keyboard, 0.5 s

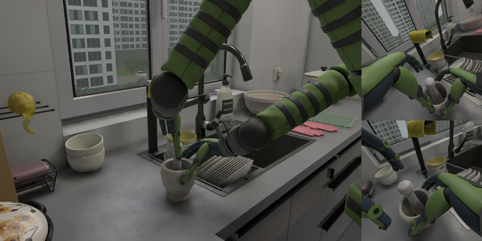R 4 388 778, -72 69 -5, -7 0 100, 106, tips 15 -20 144, 23 101 144, 6 102 144. L -23 294 760, 8 95 32, 30 28 -91, 101, tips 15 16 145, 24 -100 144, 6 -101 144. Camera 474, 0 29 96, 100 0 0

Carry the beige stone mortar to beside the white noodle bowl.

R> d70 r61 w10 z12 thumb 0 -5 -2 index 0 5 0 middle 0 5 0 L> a15 f23 s11 i2 q6 l17 z17 thumb 0 4 -1 index 0 -4 0 middle 0 -5 0
